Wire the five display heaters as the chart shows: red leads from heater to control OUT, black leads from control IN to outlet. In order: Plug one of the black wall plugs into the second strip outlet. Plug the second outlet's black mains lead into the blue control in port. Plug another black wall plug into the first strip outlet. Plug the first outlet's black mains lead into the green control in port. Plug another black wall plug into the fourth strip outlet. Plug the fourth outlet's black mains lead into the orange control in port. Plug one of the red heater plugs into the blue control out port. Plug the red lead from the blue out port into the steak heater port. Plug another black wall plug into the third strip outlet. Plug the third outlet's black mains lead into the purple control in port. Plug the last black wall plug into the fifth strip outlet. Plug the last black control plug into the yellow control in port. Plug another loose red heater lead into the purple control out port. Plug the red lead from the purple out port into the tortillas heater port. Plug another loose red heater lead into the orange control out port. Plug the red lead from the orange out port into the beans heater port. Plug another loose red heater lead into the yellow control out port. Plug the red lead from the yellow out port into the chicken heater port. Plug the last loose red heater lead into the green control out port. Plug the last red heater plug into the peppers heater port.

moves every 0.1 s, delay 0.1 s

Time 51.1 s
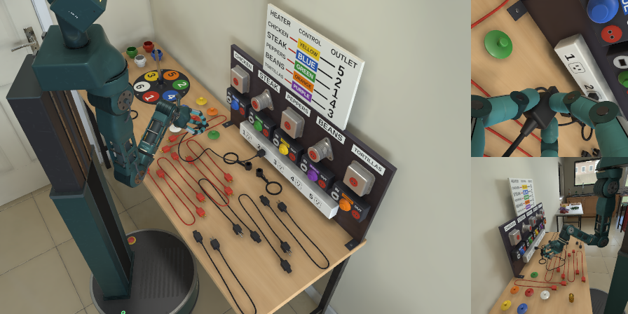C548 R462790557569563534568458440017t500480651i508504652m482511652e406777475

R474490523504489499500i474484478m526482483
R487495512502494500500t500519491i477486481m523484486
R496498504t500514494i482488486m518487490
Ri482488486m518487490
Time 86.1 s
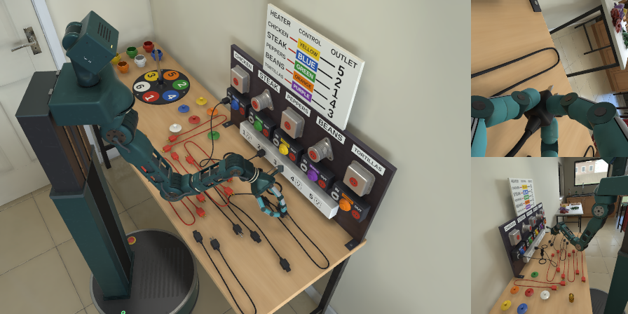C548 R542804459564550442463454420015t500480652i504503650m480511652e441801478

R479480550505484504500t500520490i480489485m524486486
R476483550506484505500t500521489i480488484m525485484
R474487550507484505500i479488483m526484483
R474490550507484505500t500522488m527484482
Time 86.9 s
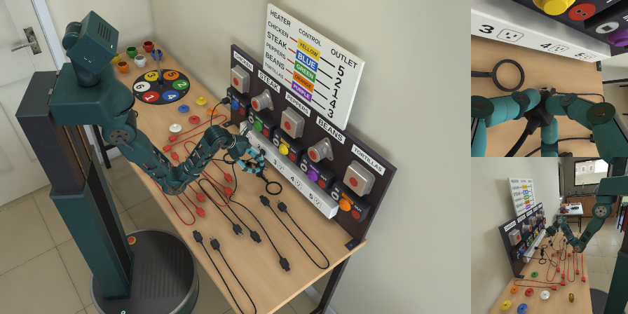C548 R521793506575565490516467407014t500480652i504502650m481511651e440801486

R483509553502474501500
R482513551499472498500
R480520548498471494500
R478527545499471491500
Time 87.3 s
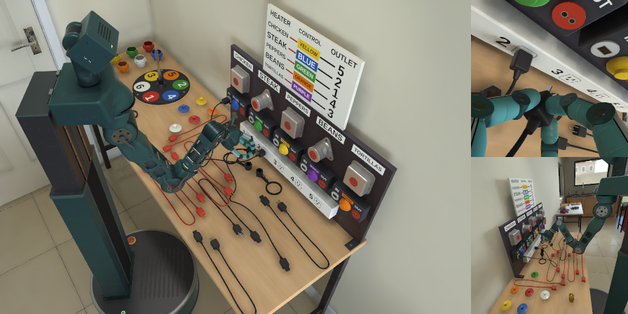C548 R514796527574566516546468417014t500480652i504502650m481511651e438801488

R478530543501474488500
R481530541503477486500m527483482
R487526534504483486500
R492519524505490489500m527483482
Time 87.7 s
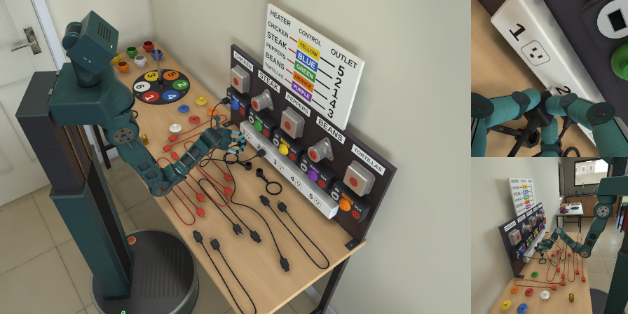C548 R505808546572553544568459439014t500480652i504502650m481511651e425805486

R496510512503495493500m527483482
R499503504t500520490i481489486m524484485
Rt500516492i486492490m519487489
Rm519487489
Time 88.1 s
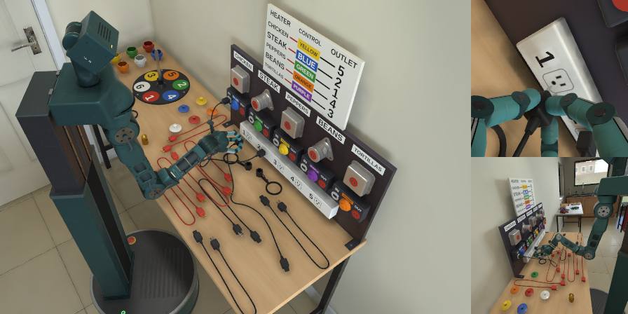C548 R503813553573543554568453444014t500480652i504502650m481511651e420806484

R501500499501500500500m519487489
R503500501503501497500m519487489
R505500502505501495500m519487489
R506500504504500496500m519486489
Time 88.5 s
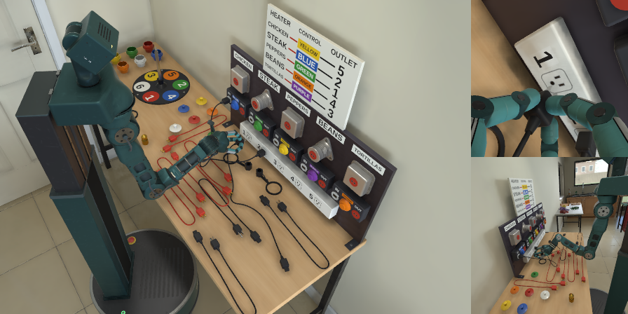C548 R504813554574539554567453442014t500480652i504502650m480511652e419807483

R506499504m519486489
R506499504m519486488
R506500505m519486488
R508501506m519486488
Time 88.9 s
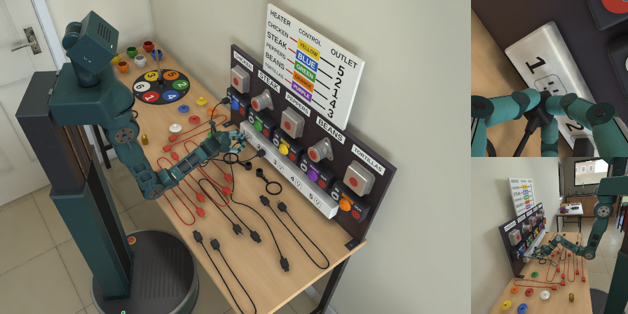C548 R507812555575536555566453441014t500480652i504502650m480511652e421806484

R509500506m519486488
R507500504t500517491i485492489m521485487
Rt500519490i483490487m523484485
Rt499522489i481489485m526482483
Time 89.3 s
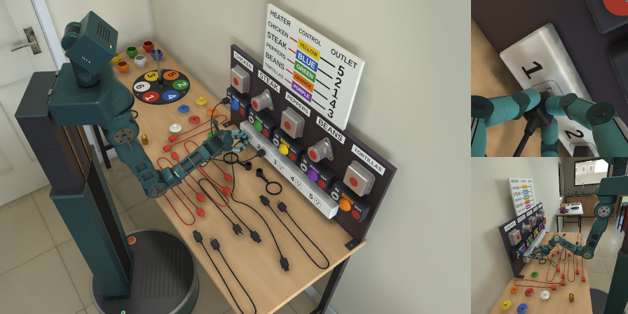C548 R509812557575536555566453441014t500480652i504502650m481511651e422806486

Rt499523488i480489484m527482482
Rt500517492i484491489m521486488
R501501500t500506498i494497497m507495497
R500500499t500499500i501500500m499500500
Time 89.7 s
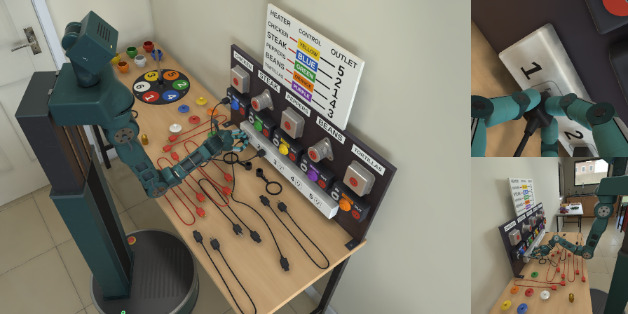C548 R509812557575536555566453441014t500480652i503502650m481511651e423806486

R500500499t500499500i501501500
R500501499t500499500i502501500m499501500
Rt500498500i502501500m499501500
Rt500495499i507504500m495503500
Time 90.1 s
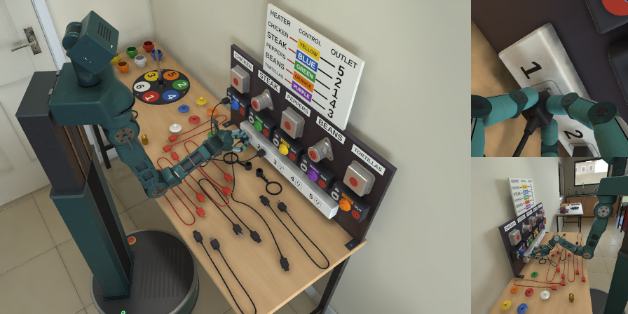C548 R509812557575536555566453441019t500478652i505503650m478512652e422806485

Rt500493499i513508501m495503500
Rt500496500i515509502m497502500
Rt500500501m500500501
R498500499t500502501m502499501
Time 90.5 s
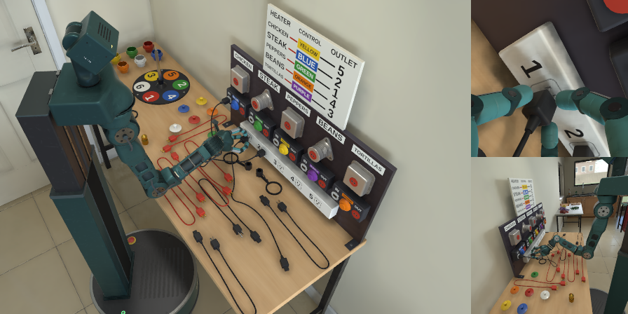C548 R509813557575536555566453441037t500471652i519511651m474515652e422806485

R489504493499501502500m503498500
R482507487498502504500t500502500i500500501m502499500
R486505490i498499499m502499499
Rt500505499i494496498m506496498
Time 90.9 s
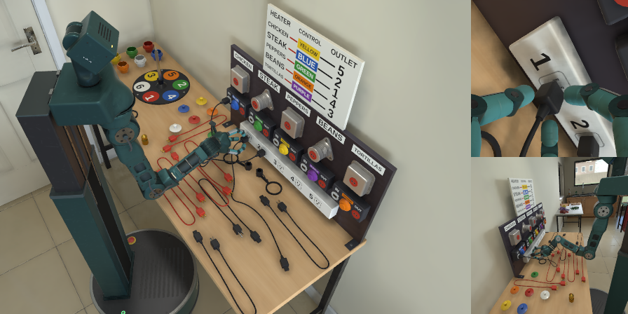C548 R504815553575539553566454441036t500474652i522513652m476514652e417807483

R501501500t500501500i499499500m502499500
Rt500504499i496498499m505497499
Rt500504500i499499501m502499501
Rt500509501i494496501m506496501
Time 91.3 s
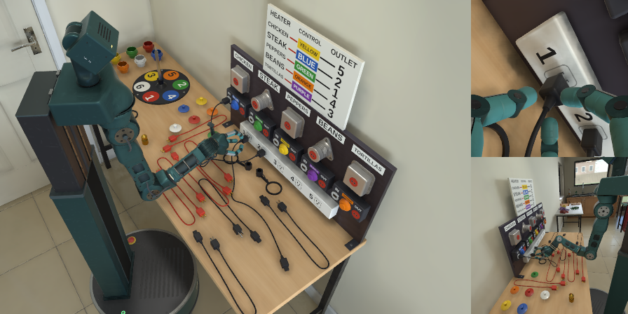C548 R504815553575540553566454441028t500477652i519511651m480512652e417807483

Rt500503501i498499501m503499501
Rt500505500i496498500m504498500
Rt500502499i498499499m502499499
Rt500505498i494497497m506497497
Rt500505498i493496497m507496497
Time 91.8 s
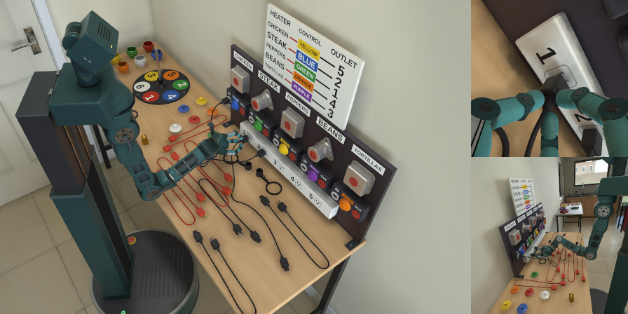C548 R504815553575539553566454441015t500485652i514508652m486508652e417807483

Rt500505498i494496497m506497497
Rt500505498i493496497m505497498
R501501501t500504498i494497497
R506500505
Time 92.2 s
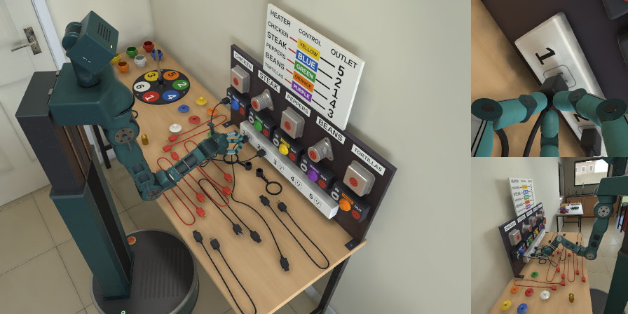C548 R504815553575539553566454441008t500488651i511507651m489506651e418807483

R511499508t500505498i493496497m505497497
R513499509t500505498m507496497
R514500509t500503499i498499500m504498499
R514502509m503498499
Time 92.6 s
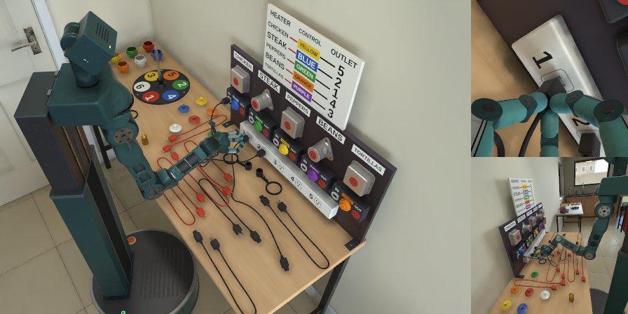C548 R505814554575540553567455441006t500488651i508505649m489506650e420806484

R514502509
hold
R511501506
hold
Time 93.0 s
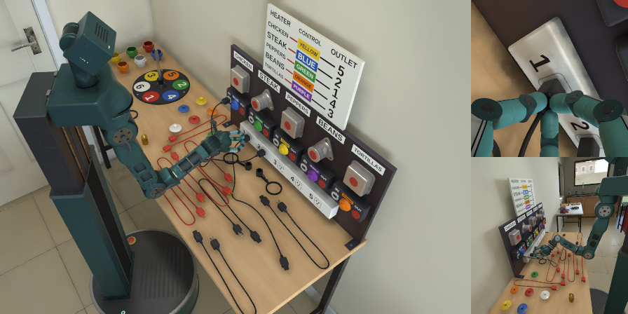C548 R506814555574540553567455441006t500488651i508505649m489506650e422806485

R511500506
R509501505
R507502504
hold
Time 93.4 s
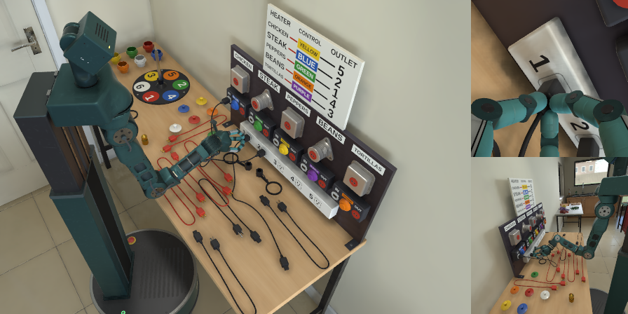C548 R506814555574540553567455441006t500488651i508505650m489506650e421806485

hold
R502500500t500503499m502499500
R498497497500500501500t500501500i499500500m501500500
R494491495t500499500i501501500m500500499
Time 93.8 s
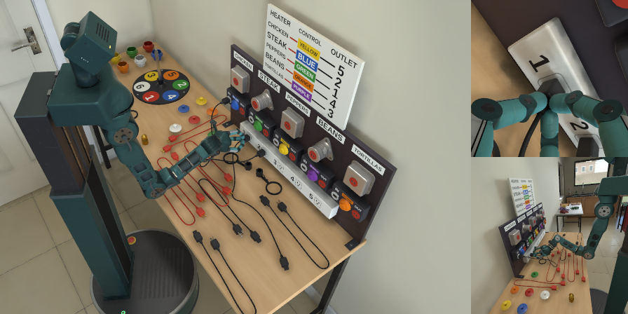C548 R506813555575540553567455441005t500488652i507504649m489506650e421806485

R490484493i502501500m499501499
R487479491t500495500i505503501m496502501
R487480490t500489501i511506502m489506502
R492489494t500486500i514508502m487507502
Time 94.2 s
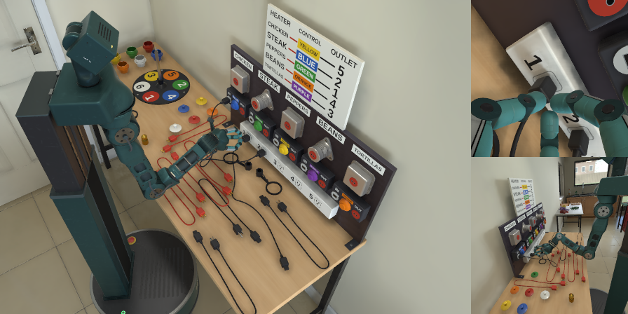C548 R503808552574540554567455441009t500486651i509505650m488507650e420807484

Rt500490501m491505502
R500500500i507504501m495503501
R500499500
Rt500499500
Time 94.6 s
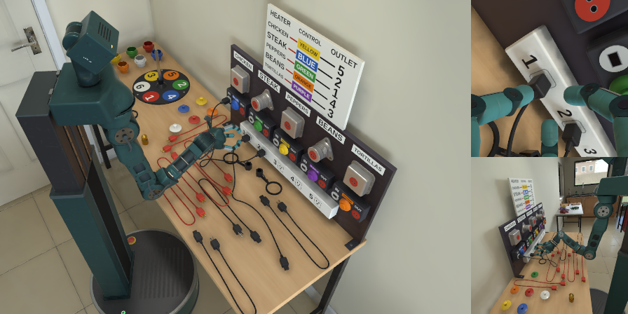C548 R501805551574541553567455441038t500472653i523513652m477514652e419807483

R500495500e499495500
R500487500e499487500
R500479500e500480500
R500475500e501478501
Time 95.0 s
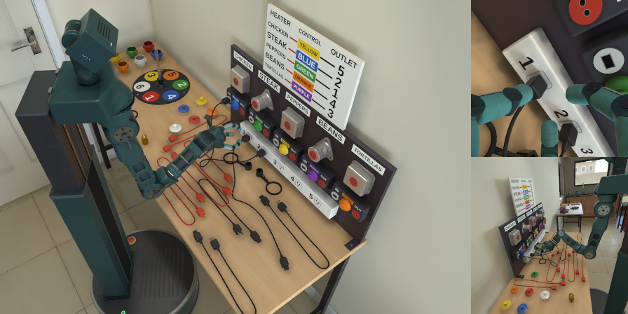C548 R501801551574540553567455441039t500472653i524514652m476514652e419802483

R500475500e501478501
R500478500e500479500
R500484500e497480499
R500493500e497488499
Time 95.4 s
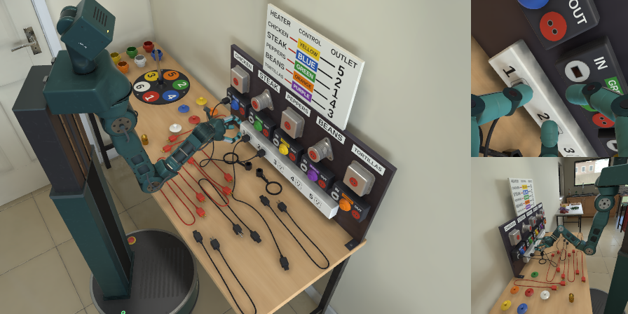C548 R500791551574540554567455441039t500472653i524514652m476514652e420795484

hold
hold
hold
hold
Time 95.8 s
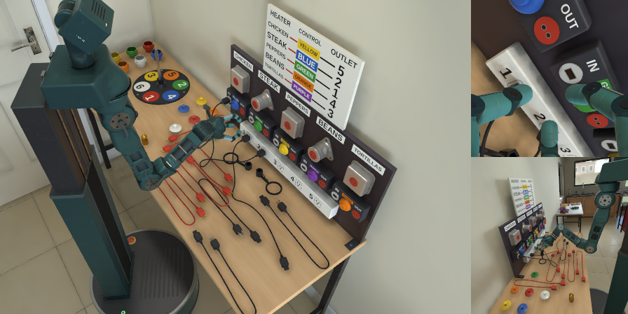C548 R500790551574541553567455441039t500472653i524514652m476514652e419792483

R490496493
R479493485
R474491481
R478493480500502500500
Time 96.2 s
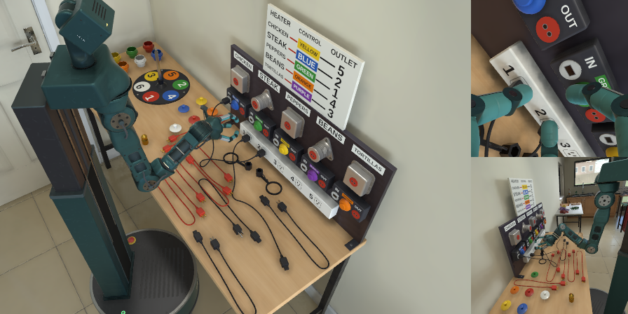C548 R496788548574541554567455441039t500472653i524514652m476514652e415792481

R499503475499509502500
R522514468498517505500
R535519463498522507500
R537520459498524507500
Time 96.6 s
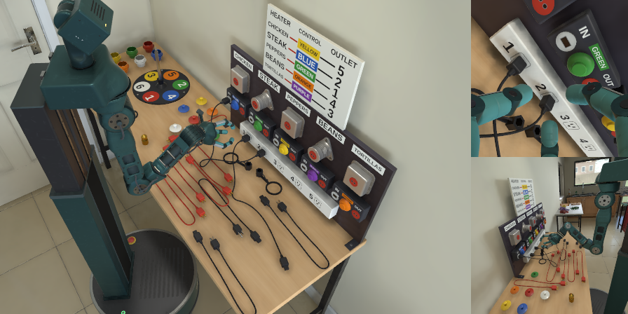C548 R497790534580545540558457431039t500472653i524514652m476514652e411793479

R535520456498525506500
R533518455499525505500
R532517454500526505500
R531517453500526505500
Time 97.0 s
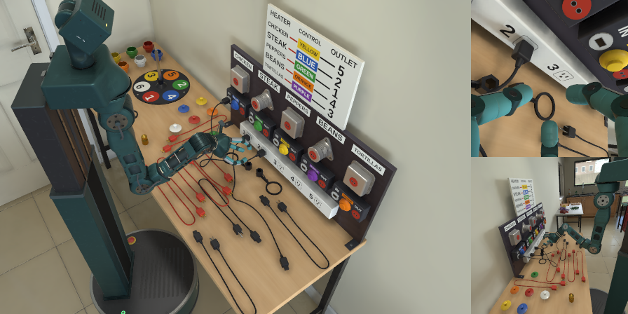C548 R513799515584553509534460415039t500472653i524514652m476514652e414792479

R530516452500526504500
R529515450501526503500
R526514449501527502500
R524513447501527501500
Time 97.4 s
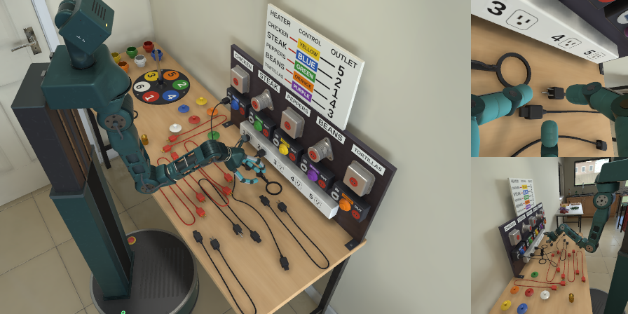C548 R525806493578558478502462407039t500472653i524514652m476514652e421792479

R522511447500527500500
R521510446500527499500
R520509445499526499500
R520509444497526499500
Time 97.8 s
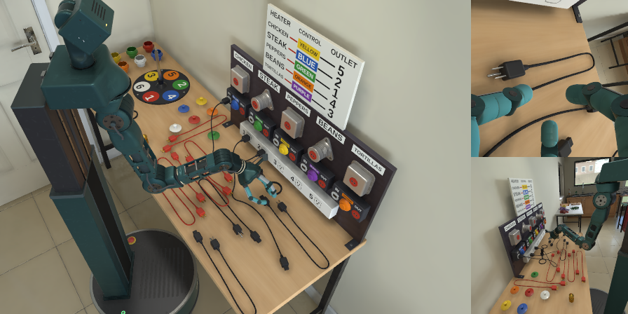C548 R533811472566558453470463412039t500472653i524514652m476514652e427790479

R521508445496526499500
R521507445496525499500
R522508446496523500500
R522509449496521501500
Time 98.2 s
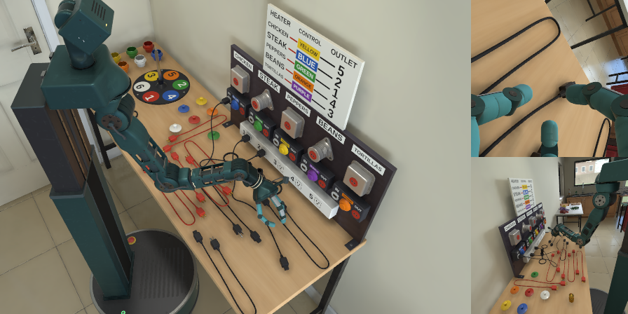C548 R541814447544555429439460432039t500472653i524514652m476514652e440786477

R518509460498517500500
R512509472499511500500
R506506486500505500500
R502501496
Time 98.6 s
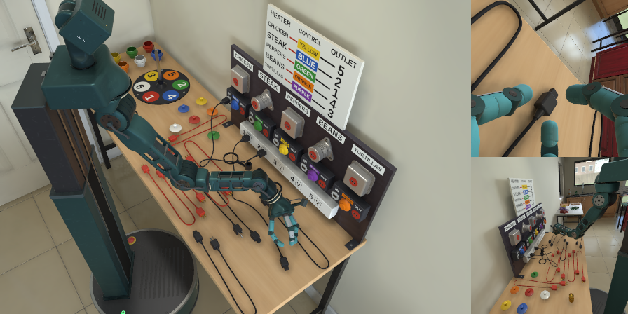C548 R548818429524553418424457451039t500472653i524514652m476514652e455778473

hold
R500499501500500500500
hold
hold
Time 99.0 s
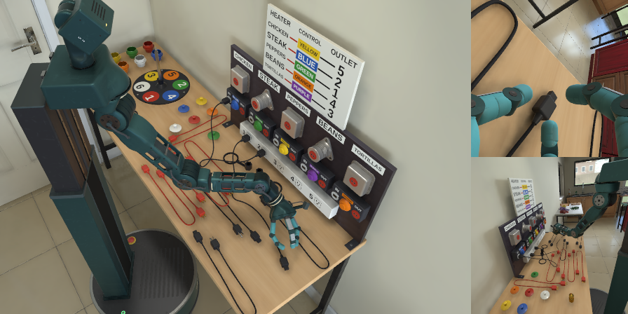C548 R549819428523553418424457452039t500472653i524514652m476514652e457777473

R500500500
hold
R497502495
R493505486
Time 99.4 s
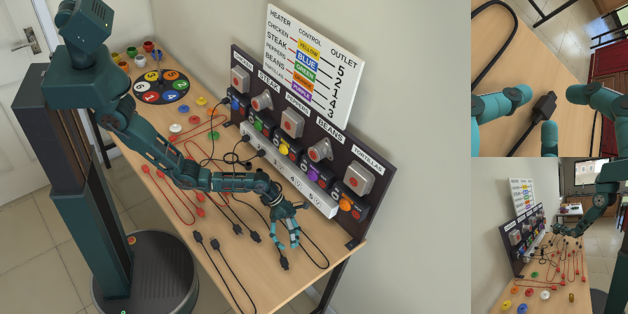C548 R548819427523553418424457451039t500472653i524514652m476514652e456777472

R489508479500501500500
R487508477
R489512482
R495518492
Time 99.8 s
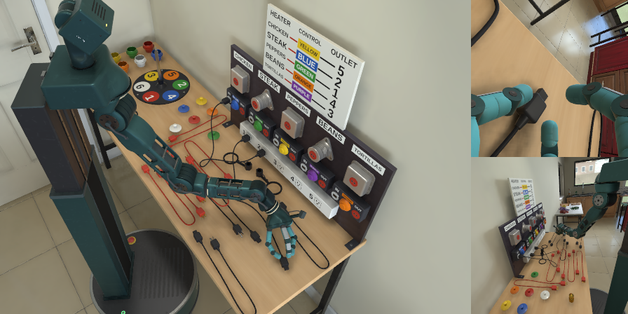C548 R544822419522553418423457452039t500472653i524514652m476514652e454779470

R499520499
R501514501
R500508500
hold
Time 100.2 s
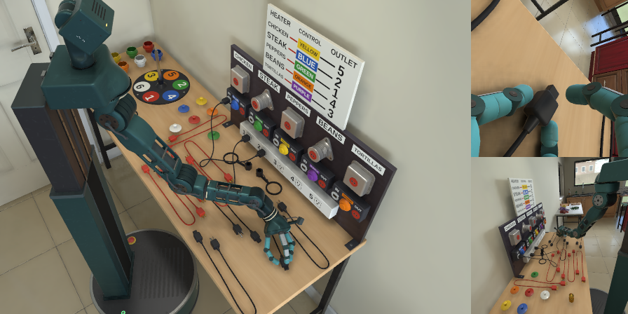C548 R544828418522552418423457452038t500473652i524514652m476514652e454779469

hold
hold
Rt500504501i497498501m503498501
hold
Rt500505500i496498500m504498500
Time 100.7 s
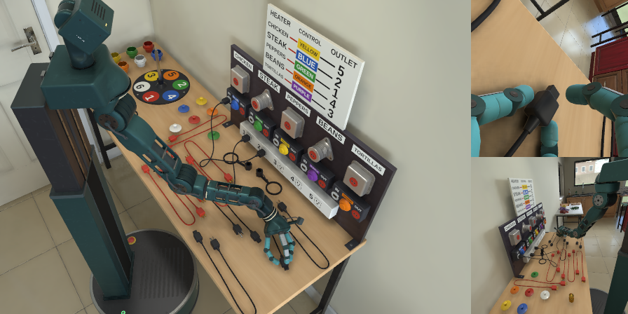C548 R544828418522552418423458452037t500474652i524514652m477513652e453779469

R500502500t500506500i495497500m504497500
Rt500501500i495497500m501500500
Ri495497500
Ri495497499
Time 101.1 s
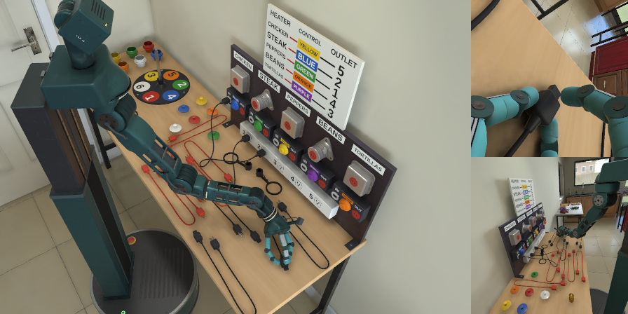C548 R544829418522553418423457452027t500478653i517510653m480512653e454778469

Ri495497500
Ri495497500
Ri496497500
Ri495497500
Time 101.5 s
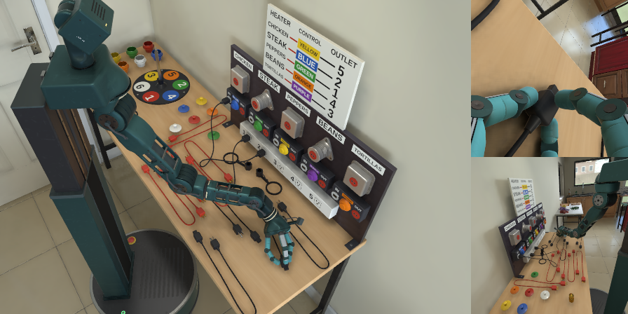C548 R544829418522553418423457452024t500478653i513507653m479512653e454778469

Ri495497500
Ri495497500
Rt500502499i498499498m502499499
Rt500510496i489494493m512493495
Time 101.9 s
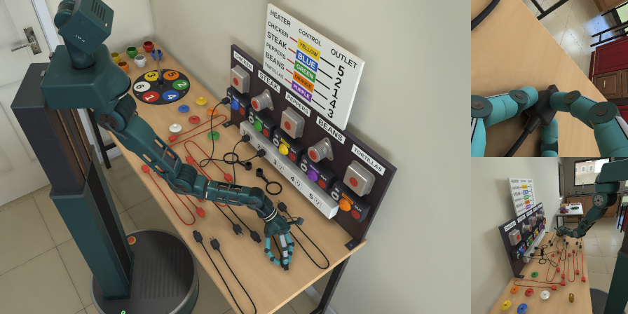C548 R544829418522553418423457452019t500478652i508504652m480512652e454778469

Rt500518492i480488485m521487488
Rt500522489i474485480m527484484
Rm526485484
R499500501i477487481
R499496500i477487482m526485484
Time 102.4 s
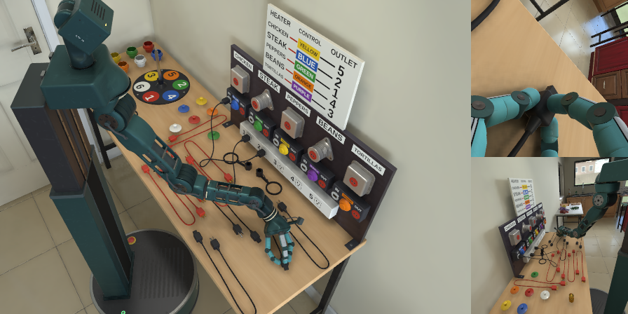C548 R544828418522552418423457452015t500480652i505503651m481511652e454778469

R500490500501500500500i478487483
R500485500t500522488i486492489m526484483
R500486500t500520490i494497496m524485485
R500492500t500516492i499499500m519487489
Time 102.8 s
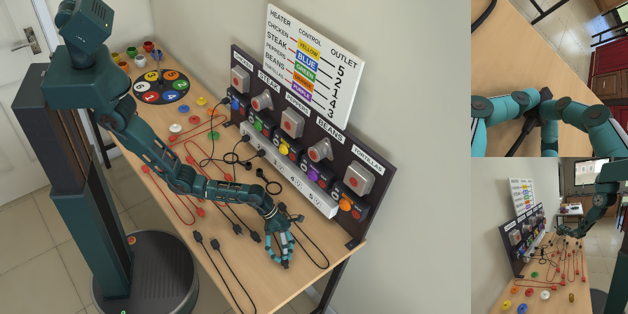C548 R544824418522553418423458452013t500480652i498499647m481511652e453779469

Rm519486488
Rm519486488
Rt499516492i499499500m519485488
R499495508499497500500t499518491i498499499m520484487
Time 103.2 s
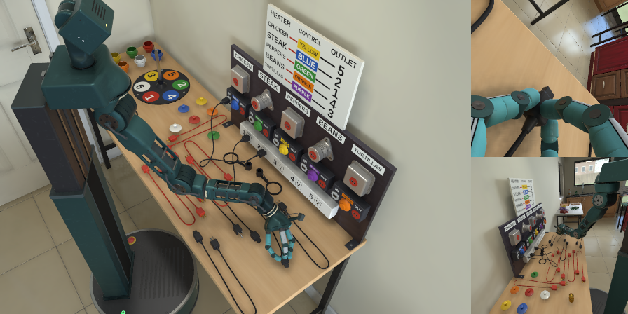C548 R544823418522553418423458452012t500480652i499499647m481511652e453779469

R499487523498492500500t499518491m520483487
R498480539497487499500t499518491m520483487
R496475548496483498500t499518491m520482487
R493474553497481498500t499521489i496498498m522480484
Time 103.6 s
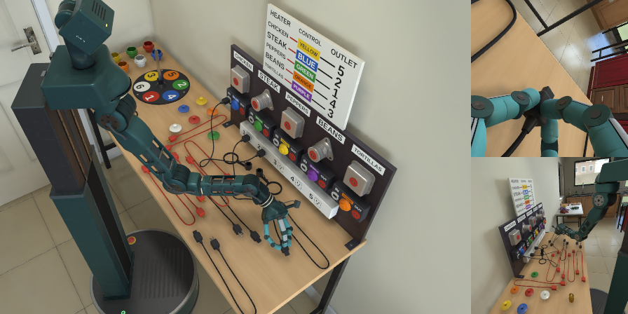C548 R543816430534550420430457443012t500480652i499499648m481511652e447783472

R491475554498480498500t499523487i494496496m525479481
R488479554500479499500t499525486i492495495m527477478
R485484555501478500500t499525485m528477478
R483488556502477501500t499524487i493496496m526477479
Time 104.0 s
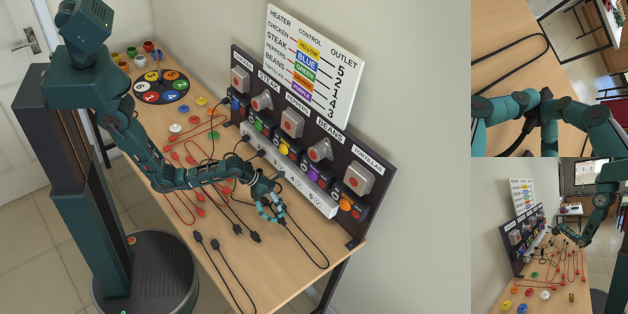C548 R539806454558548434450457425012t500480652i499499648m481511652e435788477

R482491556502477501500t499524486i494497496m526477479
R480493555502476502500t499524486m526477479
R478495555502476503500t499524486i495497497m526477479
R476495554502475503500t499524486i496498498m526477479
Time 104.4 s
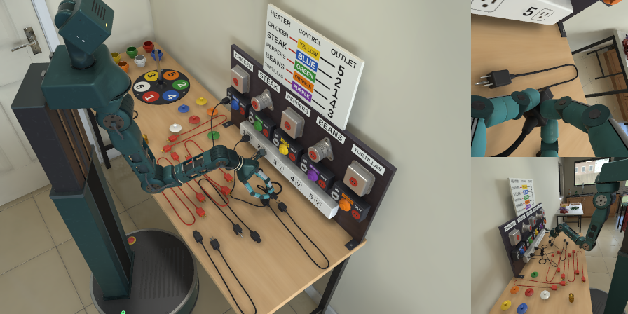C548 R530802481577551462484459410012t500480652i499499648m481511652e423791479

R475495553502475503500t499524486m526476478
R474494552502475502500t498524486i497498499m526476479
R474493553501474502500t498524486m526476478
R474493553500474501500t498524486i498499500m526476478
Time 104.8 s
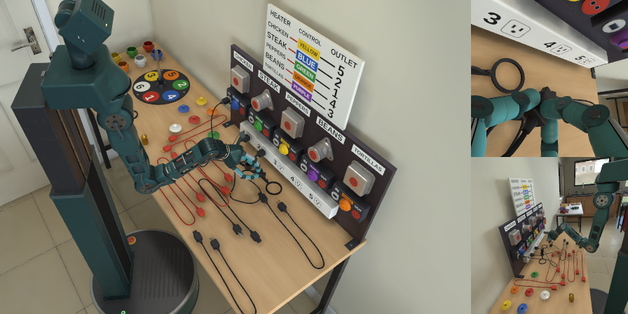C548 R519799505584554494519460410012t500480652i499499648m481511652e417792480

R475491552500473500500t498524486m526475478
R477490552501473499500t498524486m526475478
R480487553501474497500t498524486m525475478
R485484554501475495500t498524486m525475478
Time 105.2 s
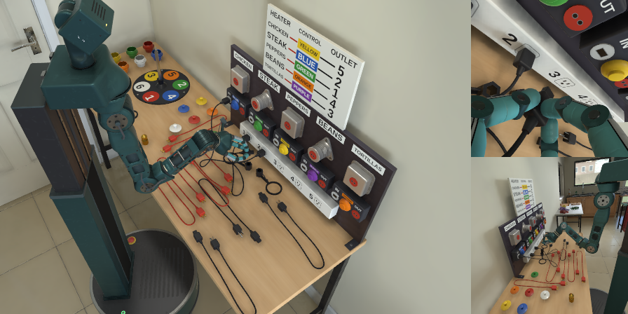C548 R509796526582553523548460422011t500480652i499500649m481511652e417792480

R491481555502476493500t498525486m525475478
R497482549503480492500t498525486m525475478
R501484539504485493500t498525486m525475478
R502489525503491495500t498522488i498500499m523476481
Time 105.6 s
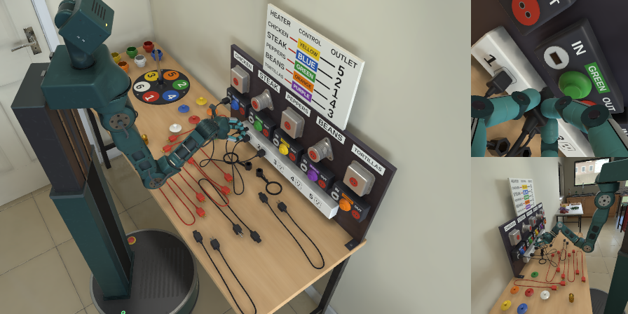C548 R506787550575542551566455440011t500480652i499500649m481511652e424791486

R501494511t499517491i500501500m518480486
Rt499517491m518480486
Rt499519490m520479485
Rt499520490m521479484
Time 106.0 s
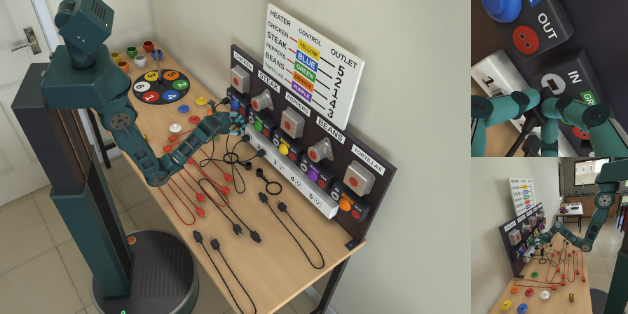C548 R506785553574540554567455441011t500480652i500500649m481511652e425790487

Rt499520490m521479484
Rt499520490m520479484
R503500502499500501500t499519490m520479485
R506499504499500502500t499519490m520479485
R507499505t499520490m520479485
